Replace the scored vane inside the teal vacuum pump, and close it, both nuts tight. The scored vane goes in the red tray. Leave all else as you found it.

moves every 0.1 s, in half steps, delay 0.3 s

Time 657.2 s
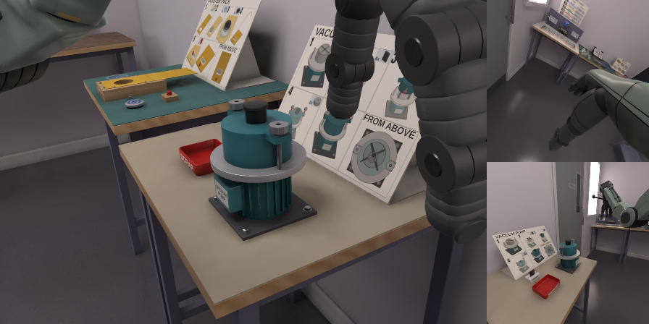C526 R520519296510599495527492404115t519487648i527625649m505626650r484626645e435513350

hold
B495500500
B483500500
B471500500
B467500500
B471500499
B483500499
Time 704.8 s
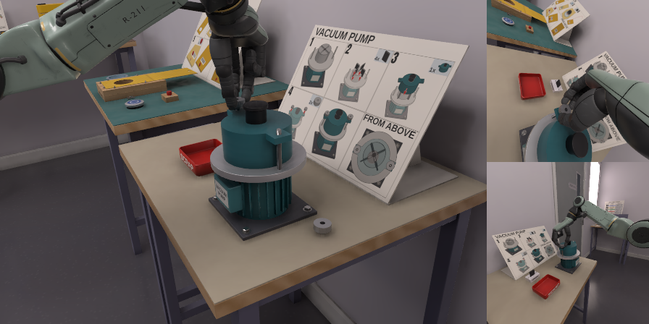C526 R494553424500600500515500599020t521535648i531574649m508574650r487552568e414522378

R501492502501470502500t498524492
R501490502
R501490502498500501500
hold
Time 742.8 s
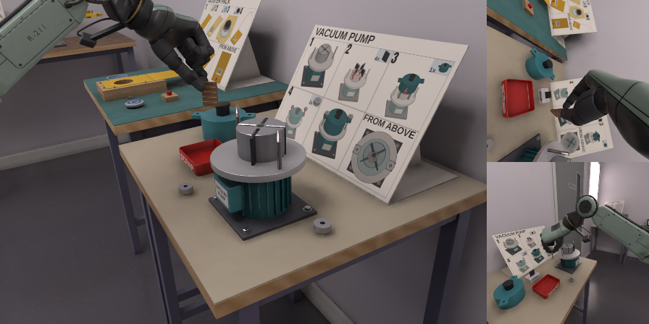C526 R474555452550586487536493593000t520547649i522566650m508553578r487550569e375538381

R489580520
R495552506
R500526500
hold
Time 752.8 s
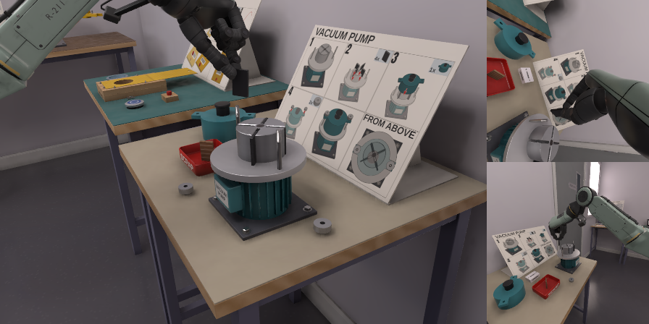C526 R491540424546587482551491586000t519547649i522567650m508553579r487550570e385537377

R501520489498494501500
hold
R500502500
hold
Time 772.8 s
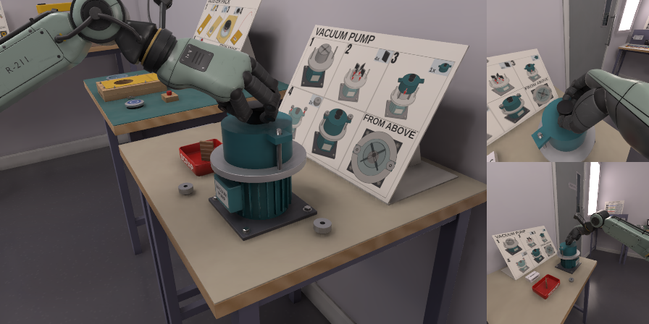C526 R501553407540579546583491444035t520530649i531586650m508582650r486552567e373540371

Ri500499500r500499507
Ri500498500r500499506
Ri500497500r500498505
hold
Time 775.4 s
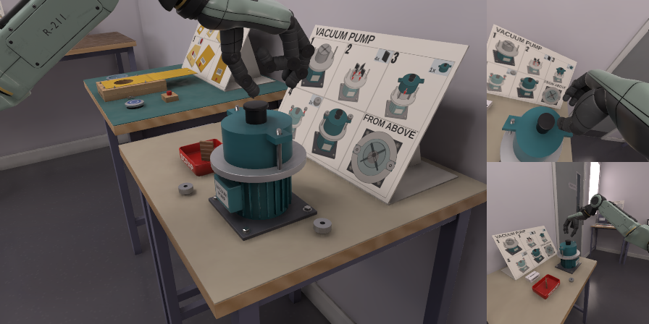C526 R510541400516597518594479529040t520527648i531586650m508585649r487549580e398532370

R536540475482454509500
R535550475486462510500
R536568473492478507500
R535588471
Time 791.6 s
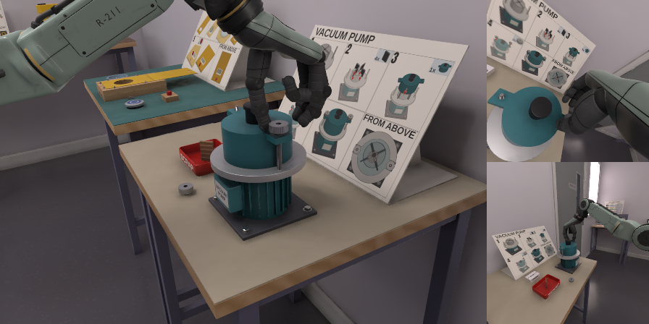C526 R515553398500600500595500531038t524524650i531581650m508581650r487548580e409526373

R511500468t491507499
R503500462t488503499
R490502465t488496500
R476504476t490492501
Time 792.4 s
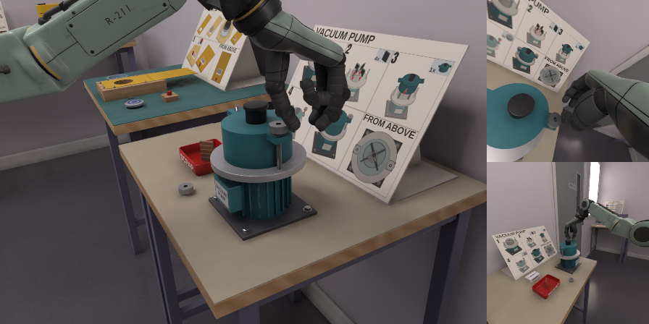C526 R518553390501600500595499530022t514540646i531581650m508581650r487548580e409526370

R474502510t507495502
Rt505502500
Rt504505500
hold
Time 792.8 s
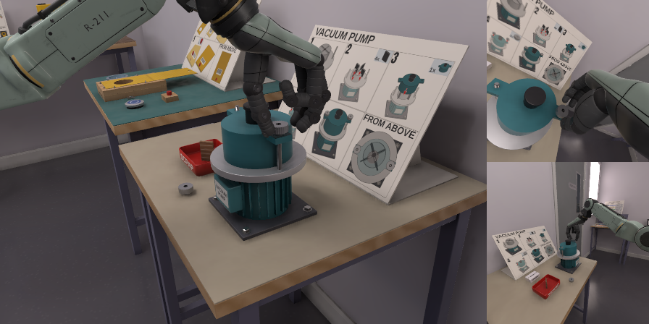C526 R510553392501600500595499531035t515527649i531581650m508581650r487548580e403529371

R502500501
R510500514
R519500528
R523500529
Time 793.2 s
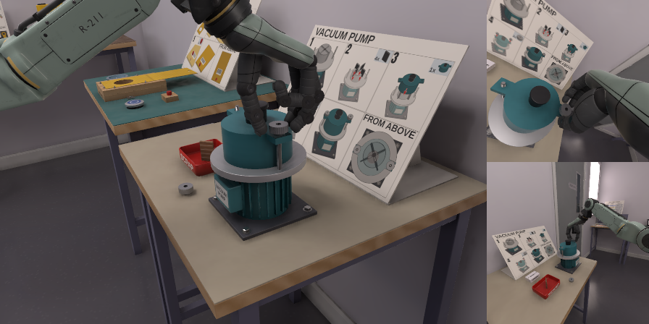C526 R510554392500600500595500531031t519531649i531581650m508581650r487548580e404529371

R525500522t501505499
R528500511t500509498
R530500497t498511498
R529500483t496511498
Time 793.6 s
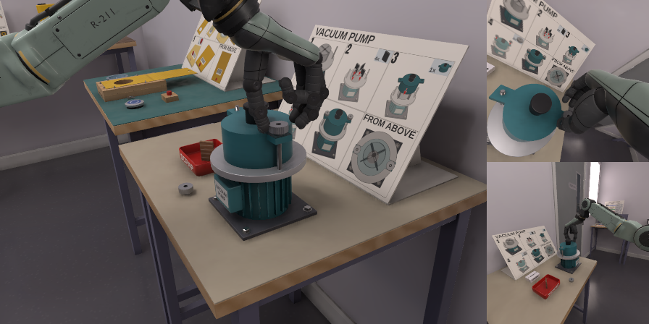C526 R513554397500600500595500531038t521524650i531581650m508581650r487548580e407527373

R522500475t493508498
R511500468t490505499
R504500463t489499500
R510502470t491494501
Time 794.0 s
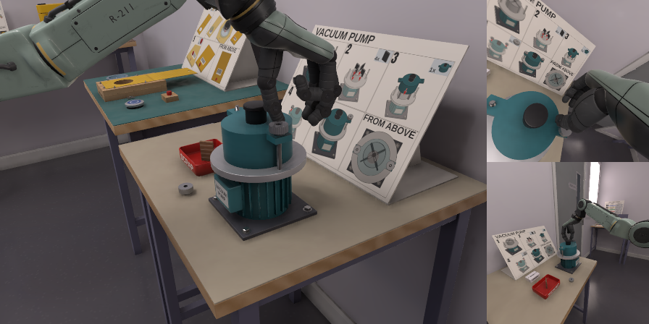C526 R519554397500600500595500530027t527535648i531581650m508581650r487548580e412525373

R517502479t494491502
R498500478t501494501
R471502473t504496501
R453500482
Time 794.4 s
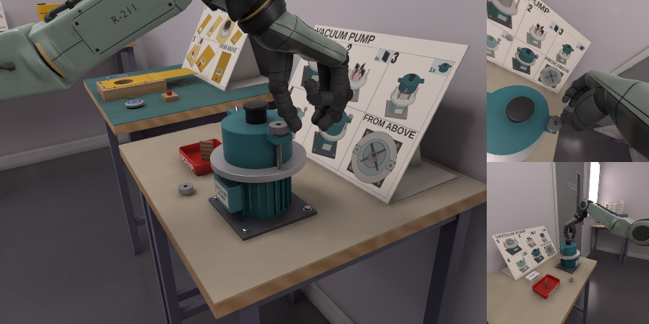C526 R522554391500600500595500530026t516536647i531581650m508581650r487548580e414523371

R450498500
R461500522
R473502535
R486502525
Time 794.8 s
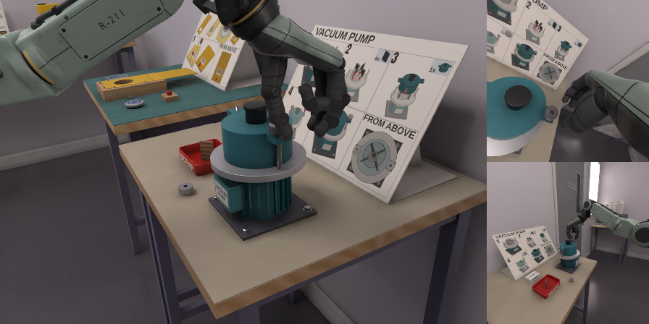C526 R515554387501600500595499530031t518532649i531581650m508581650r487548580e406528369

Rt501500500
hold
hold
R500486500t500498500i500502500m500502500
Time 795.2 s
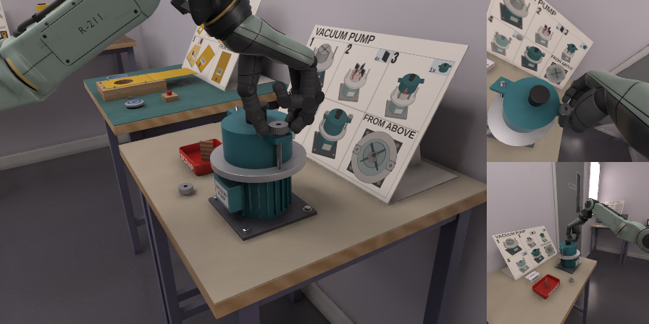C526 R510554392501600500595500530031t519531649i531581650m508581650r487548580e403530371

R497468505t500495500i500505500m500504500
R485450513500498500500
R467444524500494500500
R442458544501492502500m500501500
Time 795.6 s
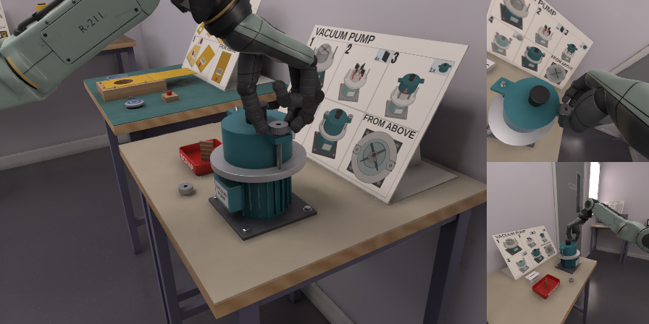C526 R510552392500600500595500530032t519531649i531582650m508582650r487548580e404529371

R418482563501490502500
R410504570500490500500
R410524570501490502500
R413544567501492502500
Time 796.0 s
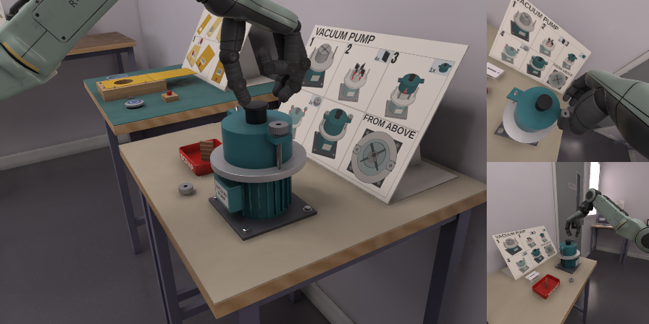C526 R500542399501600500594499535040t519527648i531586650m508585650r487548580e400531374

R420558561501492502500
R430574554501492502500
R439586547501492502500
R450598537501494502500
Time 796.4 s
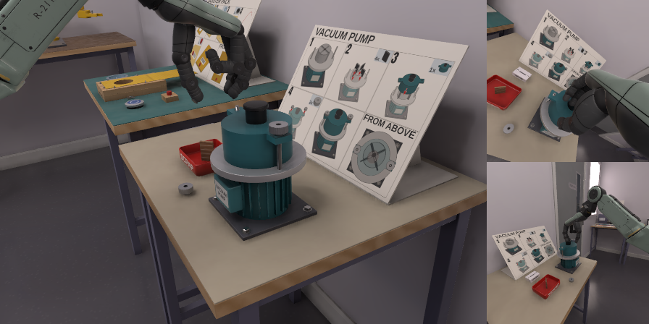C526 R481548414501600500591499541040t519527648i531586650m508586650r487548580e383537375

R462606528500496500500
R475606520502496499500
R482600511502496499500
R491576505
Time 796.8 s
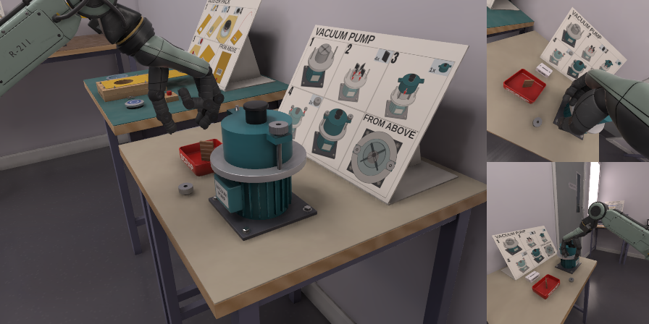C526 R468568424500600499589500545040t519527648i531586650m508586650r487548580e369540372

R498548501
R500524500
hold
hold
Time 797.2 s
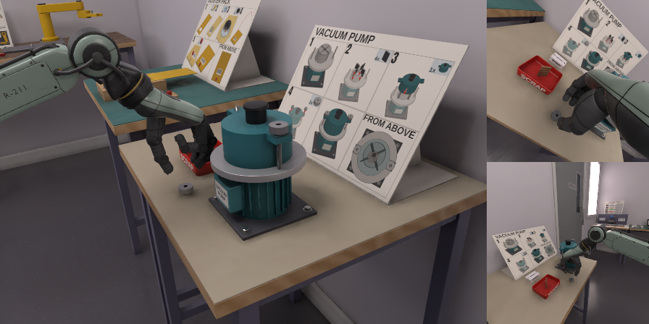C526 R465587426500600500588500547040t519527648i531586650m508586650r487548580e364541370

hold
R499510498
R499522498
R499530498
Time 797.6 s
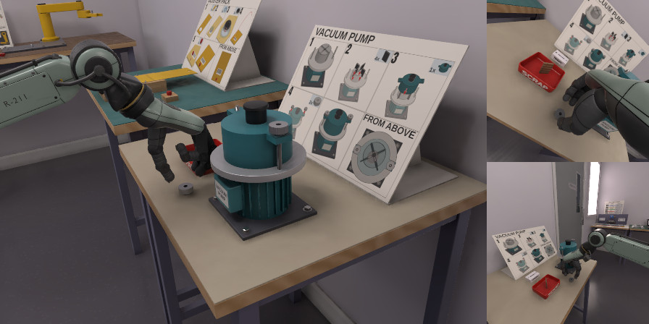C526 R465589426500600500588500547040t519527648i531586650m508586650r487548580e363541370

R499530498
R499524498
R498516501
R498508501
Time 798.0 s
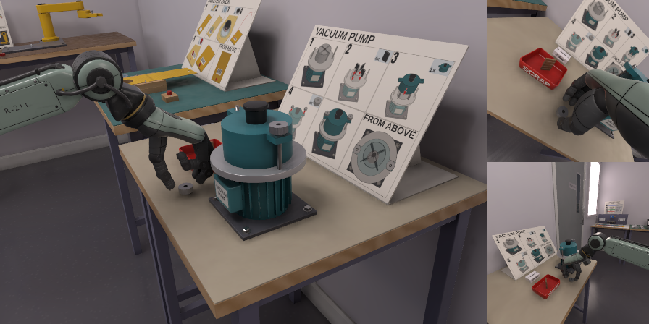C526 R465595425500600500588500547040t519527648i531586650m508586650r487548580e363541370

hold
hold
hold
Rt500503500i500497500m500496500
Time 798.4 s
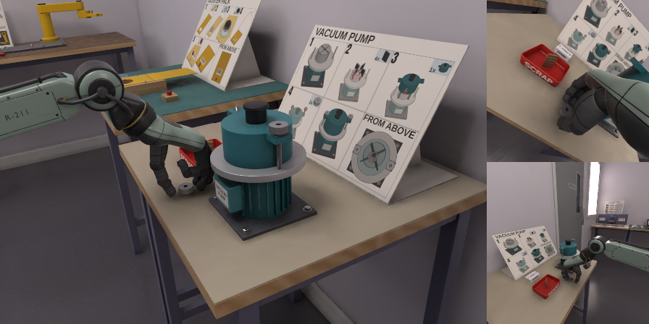C526 R464597425500600500588500547040t519527648i531586650m508586650r487548580e362541370

Rt500505500i500495500m500495500
Rm500495500
Rt500504500i500495500m500495500
Rt500503500i500495500m500495500
Rt500503500m500495500
Rt500504500i500495500m500494500
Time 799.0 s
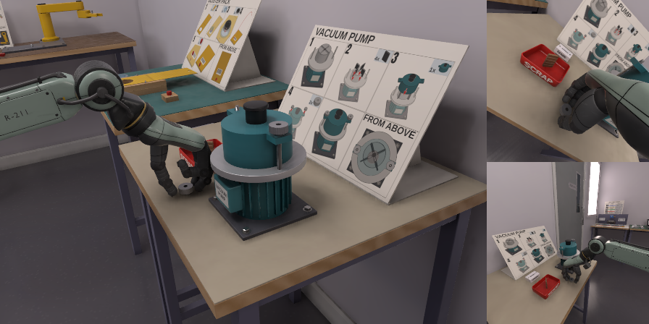C526 R464597425500600500588500547031t520531648i531581650m508581650r487548580e362541370

Rt500499500i500495500m500499499
Ri500495500m500500499
Rt500506498i500499499m500496498
Rt501517496i499496498m500492497r500501497
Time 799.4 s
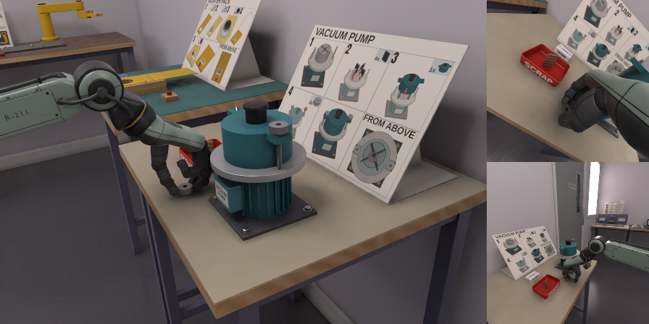C526 R464597425500600500588500547024t520533649i531576650m508576651r487548580e362541370

Rr500500496
Rt502517496i499493498m500491497
Rt502517496r500500497
Ri499492498r500500497
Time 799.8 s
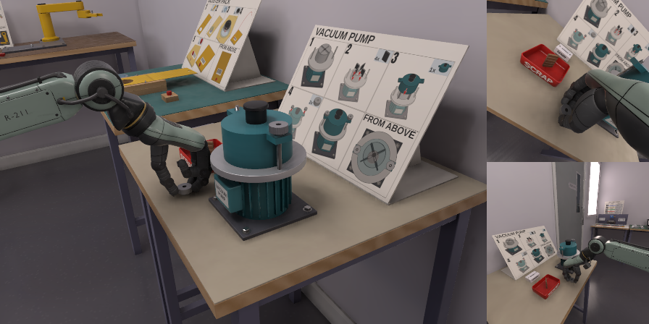C526 R464597425500600500588500547021t520534648i531575650m508575649r487549578e362541370

Rt501518495m499490497r500500497
Rr500501497
R500492500m499490496r500501497
R500478500500498500500
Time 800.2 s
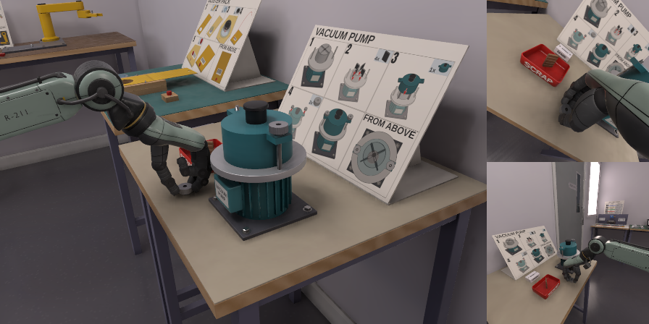C526 R464597425500600500588500547021t520535649i531575650m508575650r487548574e362541370

R502456499500492500500r500501497
R506430500500484500500
R515408500500472500500t502519494i498492497r500501498
R525394499501460502500t502522493i498490497m500488495r500501498
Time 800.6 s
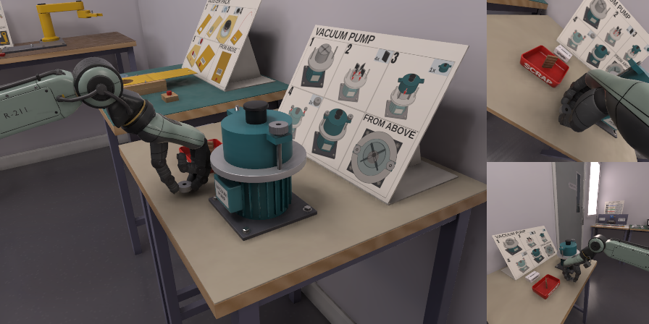C526 R464594425500600500587500549020t520535648i531575650m508575650r487549571e363541370

R535392498499448502500t502524492i498489496m500487494
R547398497499438502500r500501499
R553410497501434502500
R555424496501432502500
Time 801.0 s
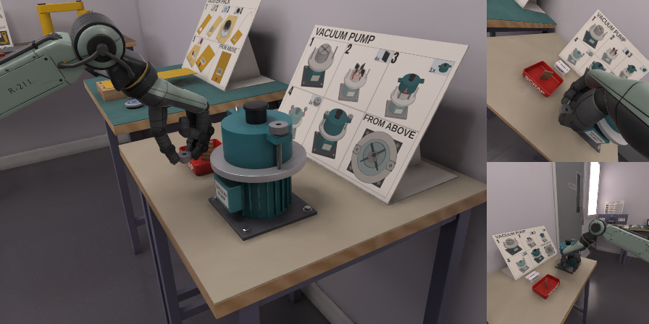C526 R468573425501600500573499568020t520535648i531575650m508575650r487551568e375539373

R555438496501432502500
R555450496500432500500
R553462497500434500500
R547478497501438502500
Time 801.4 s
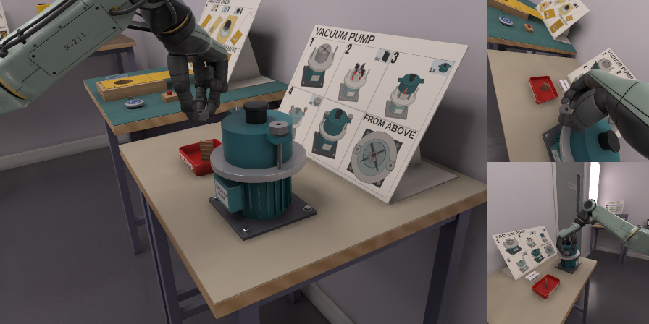C526 R479555425500600500531500595020t520535648i531574649m508574650r487552567e401530377

R541492497501442502500
R529504498500454500500
R516512499499466498500
R506512500499480498500
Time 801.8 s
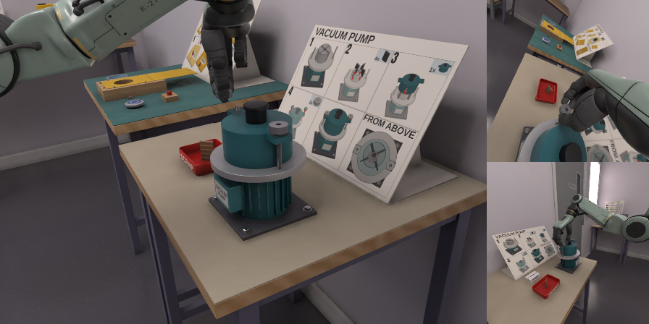C526 R490549424500600500481500598020t520535648i531574649m508574650r487552567e423515379

R501504502500492500500
hold
hold
R499502498
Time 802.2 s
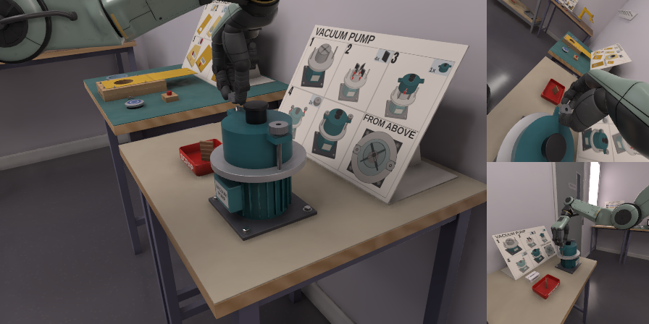C526 R494551424500600500460500591020t520535648i531574649m508574650r487552567e428510381

R502506499
R502508499
R500506500
R500508500
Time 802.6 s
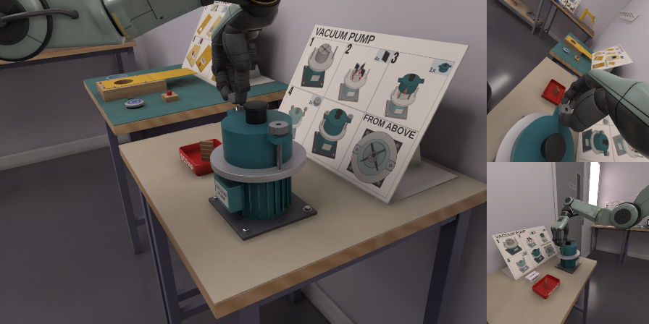C526 R494551424500600500459500591020t520535648i531574649m508574650r487552567e428510381

R500506500
R500502500
hold
hold
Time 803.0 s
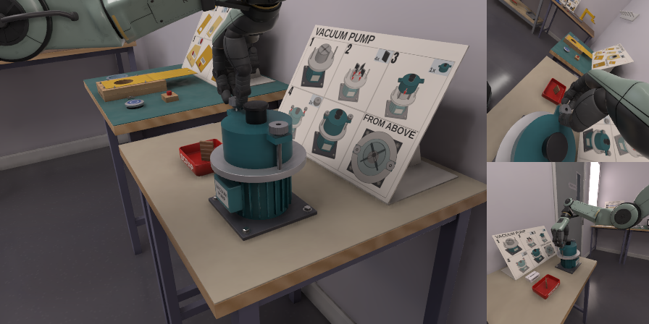C526 R494553424500600500460500591020t520535648i531574649m508574649r487552567e428510381

R500502500500508500500
R500502500498520501500
R502502499498546501500
R501504498499572498500
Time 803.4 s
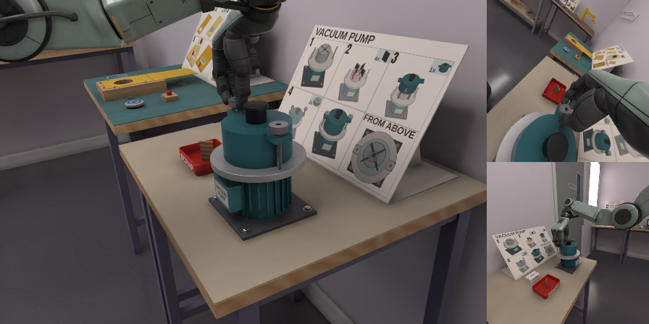C526 R494553424500600500462500592020t520535648i531574649m508574649r487552567e427511381

R499504498499584498500
R499502498500584500500
R500504500500584500500
R500504500499582498500
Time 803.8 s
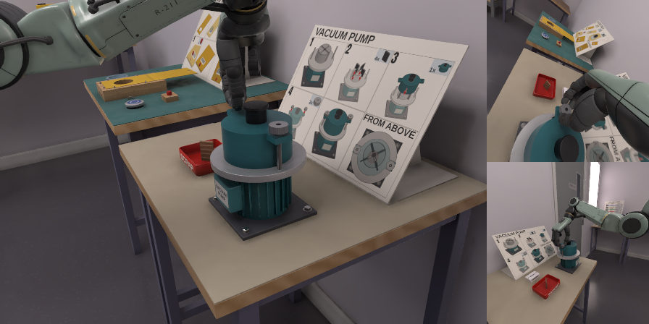C526 R494553424500600499508501600020t520535648i531574649m508575649r487552567e416521378

R499502498499580498500
R499502498500578500500
R500502500500572500500
R500502500499548498500
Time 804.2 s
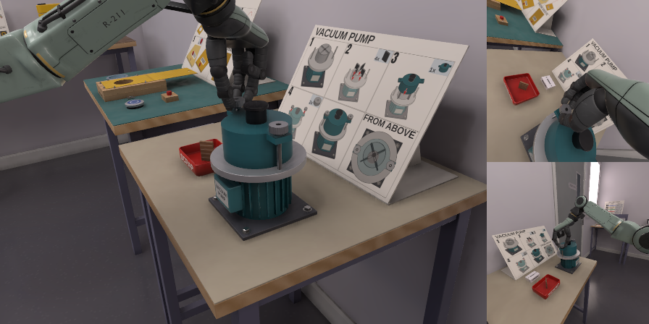C526 R494553424500600500565500576020t520535648i531574649m508575649r487552567e402530378

hold
R501502498500504500500
hold
R502502499t503521494i498491498m499488495
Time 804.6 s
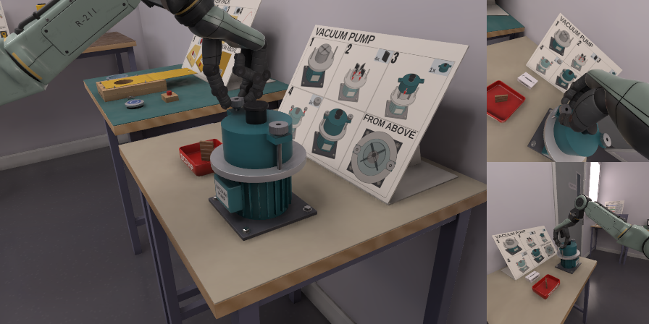C526 R494553424500600500588500548020t520535648i531574649m508574649r487552567e396532380

R506500513t501509498i499496499m500495498
R514498527t499500500i500501500m500501500
R519498536t500501499
R523500535t502504499m500503501
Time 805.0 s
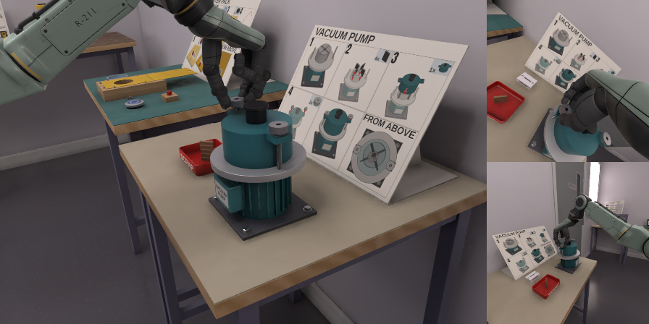C526 R494553424500600500588500547021t519534649i530573649m508574649r487552567e396532380

R528500523i500502500m500502500
R532500509t499510498i500503500m500503500
R534500494i500504500m500504500
R530498483t493508498
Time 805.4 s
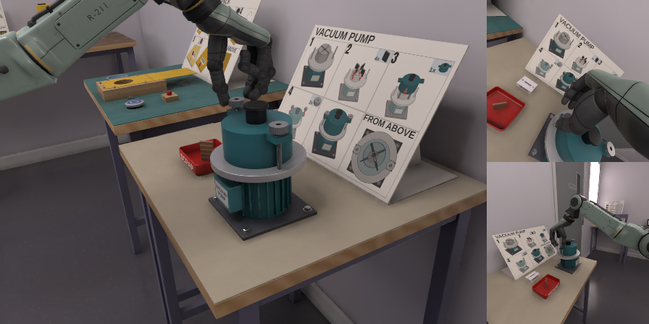C526 R497553431499600500588501548033t523523650i531575649m508575649r487552567e400530383

R521500473t489506498
R514498463t486503499
R498498463t487496500
R483502471t491492501
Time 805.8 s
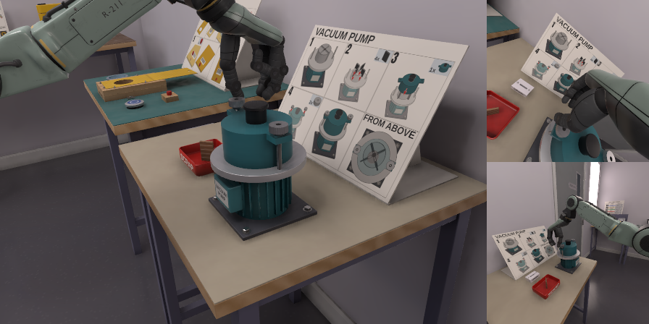C526 R503553429500600500588500547022t527538647i531579649m508579649r487552567e404528383

R475502486t496491502
R472500498t502494502
R475500507t505496501
R479502514t507498501
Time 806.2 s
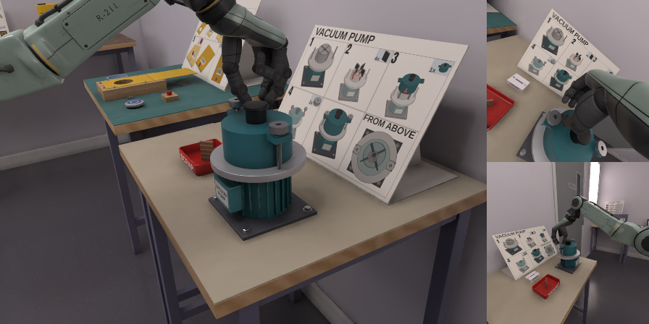C526 R501553423500600500588500547027t513533647i531579649m508579649r487552567e401530381

R486500523t508499501
R492500529t509502501
R503500532t509505500
R517500529t507508499
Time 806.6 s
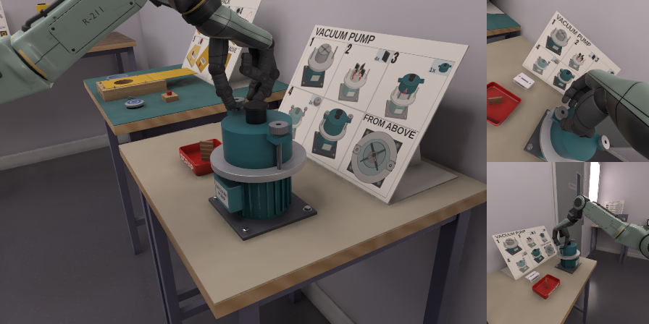C526 R496553425500600500588500548035t514525649i531579649m508579649r487552567e398531381

R526500517t504510499
R529498506t501510498
R530498495t497510498
R529498485t494507498
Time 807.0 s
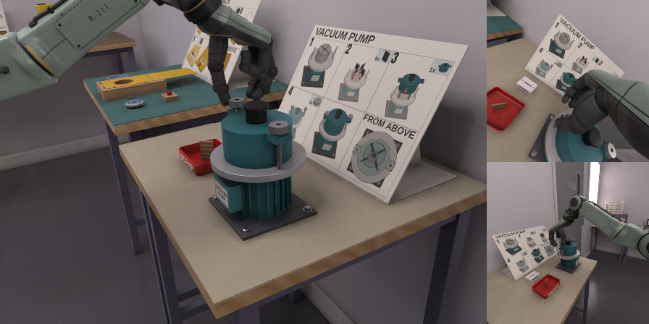C526 R498553431500600500588500548035t526526649i531579649m508579649r487552567e400530383

R520500475t491504499
R509500468t490499500
R497500468t491495501
R486502473t492491502
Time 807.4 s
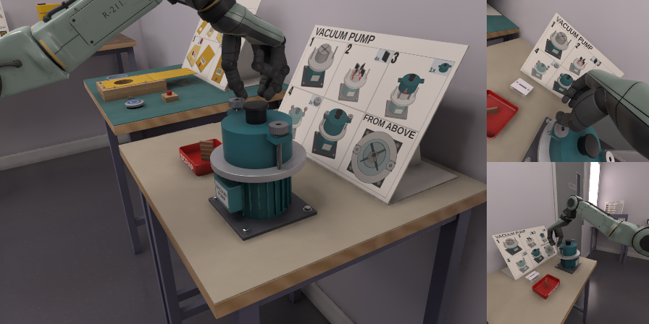C526 R503553429500600500588500548021t526539646i531579649m508579649r487552567e404528383

R476502482t495488503
R471502492t498486503
R472502504t502487503
R473504516t505489502
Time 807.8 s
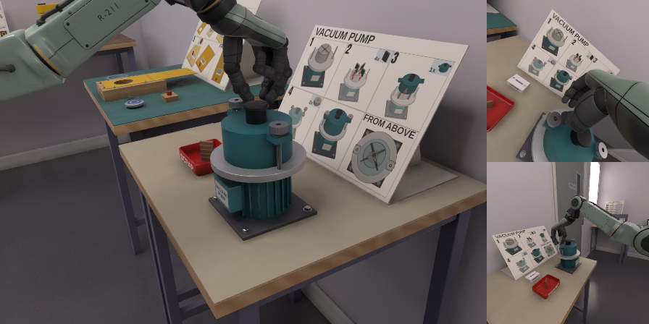C526 R501553423500600500588500547021t514539646i531579649m508579649r487552567e401530381

R482502524t507494501
R493500527t507499500
R506500527t505502500
R515500525t503505499
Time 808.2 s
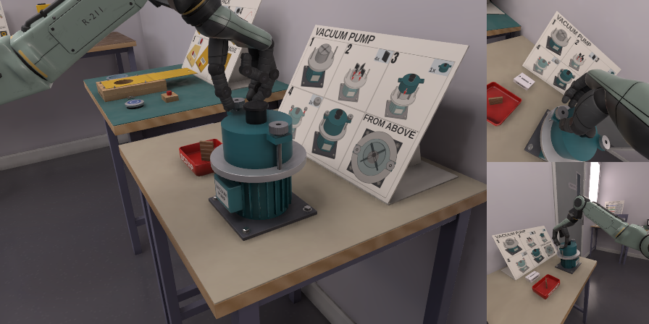C526 R496553425500600500588500548037t516523649i531579649m508579649r487552567e398531381

R523500516t502508499
R527500507t499510499
R529498494t497512498
R529498483t494512498
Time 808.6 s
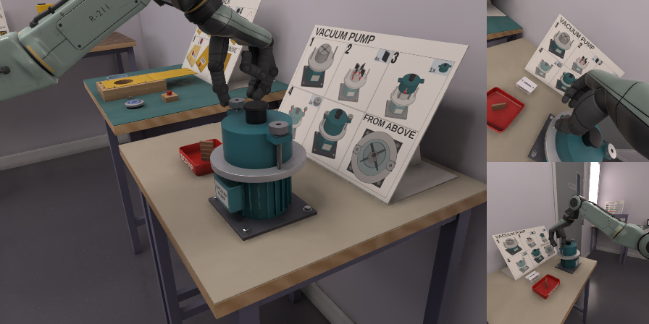C526 R498553431500600500588500548039t524521649i531579649m508579649r487552567e400530383

R521500473t491510498
R514500463t488509499
R501500460t485501500
R487502468t488494501
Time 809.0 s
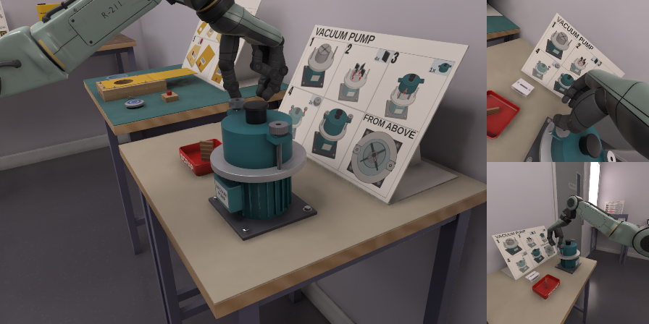C526 R502553430500600500588500547025t530535647i531579649m508579649r487552567e403528383

R476502482t492491501
R471502494t497491501
R467502501t501492501
R462504507t504493502
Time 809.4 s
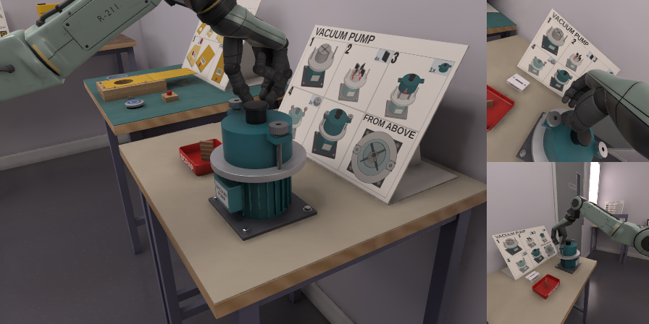C526 R501553423500600500588500547024t513537647i531579649m508579649r487552567e401530381

R473500506t506496501
R488500501t505500501r500499501
Rt504502500i500501500m500501500r500498506
Rt503503500m500502500
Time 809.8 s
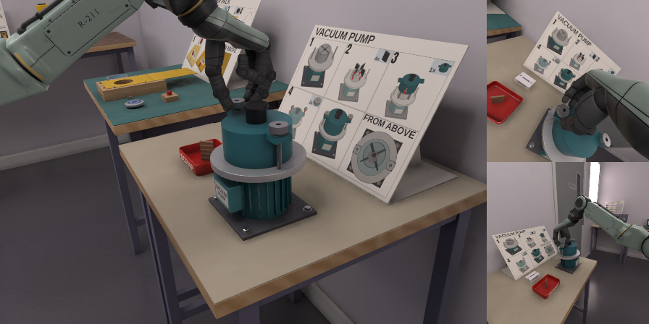C526 R494553424500600500588500548032t515528648i531579649m508579649r487552567e396532380

Ri500502500r500499506
Rr500499507
R504498505r500499506
R511498522
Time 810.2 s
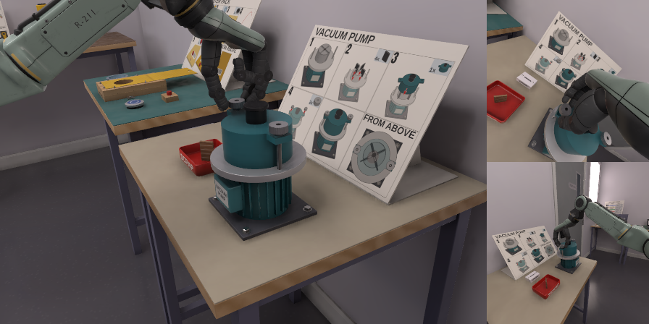C526 R494554424500600500588500548031t519531648i531580649m508581649r487549573e396532380

R516500533r500500502
R518500532t501503500
R521500523t501508499
R529502513t499511499
